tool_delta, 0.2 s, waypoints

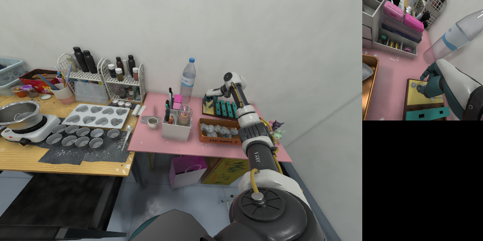R 239 475 617, 0 100 0, -86 0 50, 6, tips 15 32 124, 15 62 125, 6 44 74, -10 40 66, -21 39 59. Base. Head -38 36. Camera 543, 9 72 69, 99 -13 0

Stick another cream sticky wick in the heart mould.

R500500499500500500498t500503500i500498500m500500500r500500500l500500500 B500500500
